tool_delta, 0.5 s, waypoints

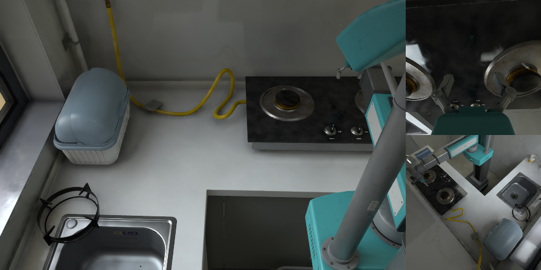R 554 945 1201, 0 100 0, 100 0 -6, 70. Camera 1106, -3 72 69, 100 4 0

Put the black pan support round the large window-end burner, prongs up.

R486469500501502494500
